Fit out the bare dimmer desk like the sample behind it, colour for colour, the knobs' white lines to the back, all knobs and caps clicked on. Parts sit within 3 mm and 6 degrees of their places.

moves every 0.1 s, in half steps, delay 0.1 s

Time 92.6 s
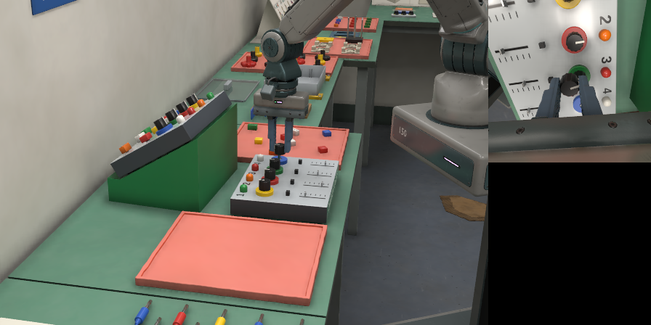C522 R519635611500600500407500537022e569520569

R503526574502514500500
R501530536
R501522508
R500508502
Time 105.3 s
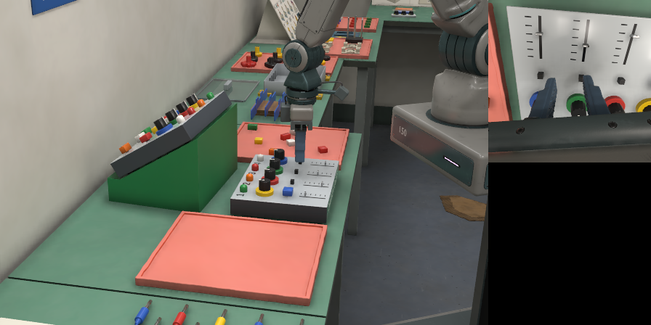C522 R531642618500600500499500400036e568507594

R508498636502472500500
R502496635502472500500
R496498636500474500500e476510582
R492500635500476500500e474516583
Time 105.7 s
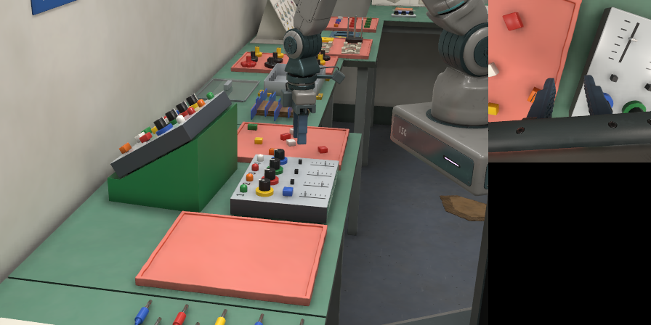C522 R532641642500600500516500401036e564506609

R489506631500480500500e472522581
R488516623502484500500
R492530594
R496536553
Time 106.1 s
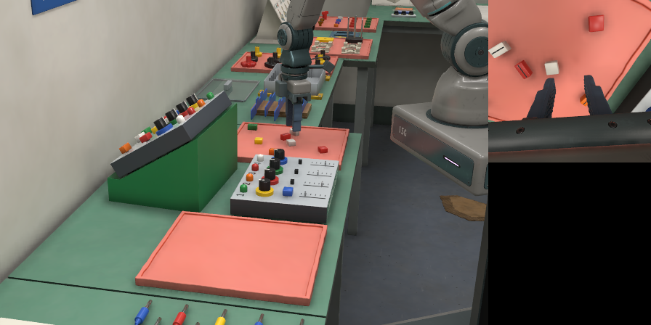C522 R530644670500600500529500404036e557512629

R499530520
R499516504
R498504500500500500500
hold
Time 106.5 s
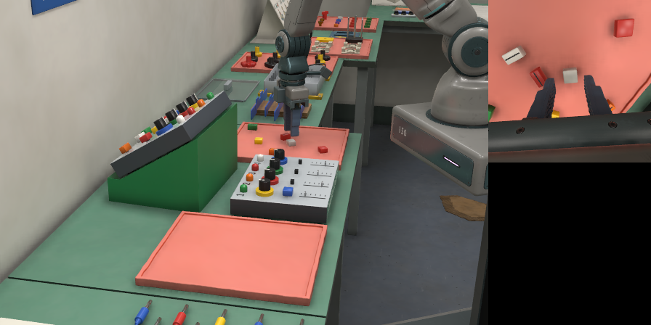C522 R529648672500600500529500404036e554515632

hold
R500512500500498500500
R500526500
R500534500
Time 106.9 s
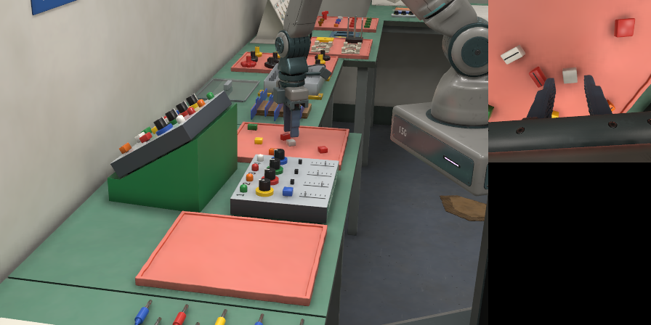C522 R529651672500600500530500405036e553516633

R500532500
R500522498
R500512500500500502464
R500504500
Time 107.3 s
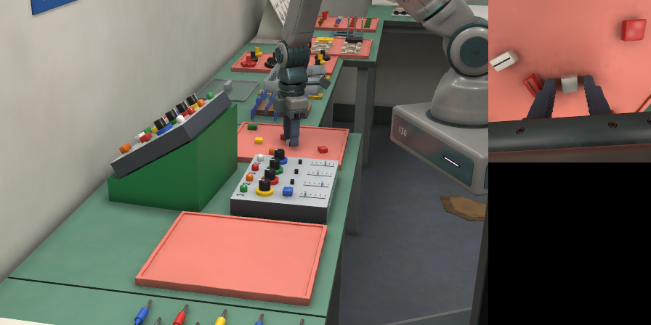C522 R529655672500600500530500405031e551519636

hold
hold
R500498498
R501486492
R503472479
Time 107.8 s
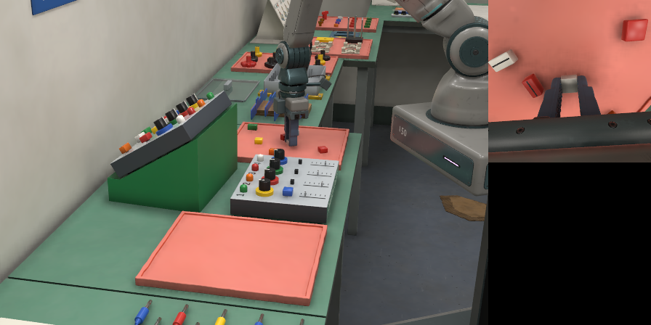C522 R529655672500600500530500405019e552518636

R510464442500504500500
R514464405500510498500
R518468378500520498500e530464401
R517472368500526500500e533468394
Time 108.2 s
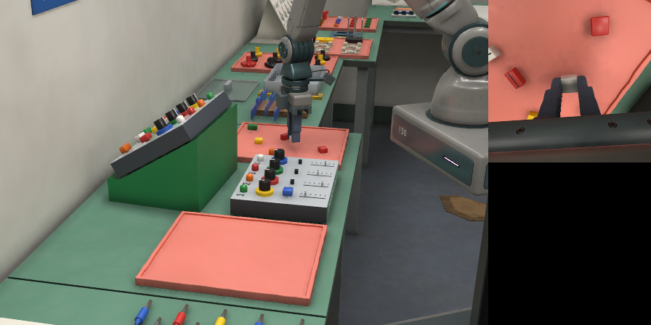C522 R531648659500600500526500403019e557511622

R512476365500530500500
R504476366500532500500
R494476367500532500500
R487476369500532500500
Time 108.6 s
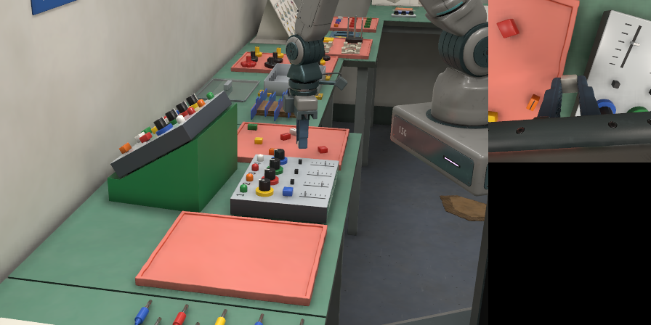C522 R533643631500600500505500400019e565507601

R476476368498532500500
R470480369498530500500
R468492377500524500500
R470508393500516500500e519530422
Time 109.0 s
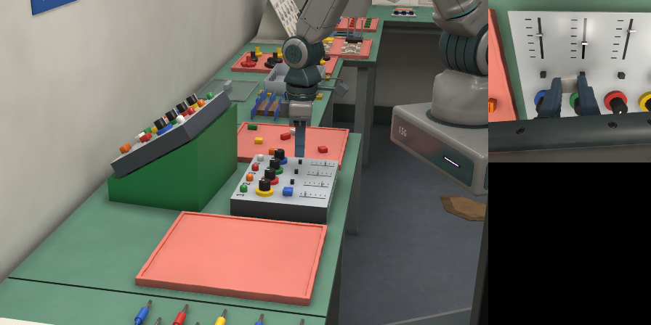C522 R528639605500600500484500401019e574508582

R477522429
R489530465
R497522490
hold
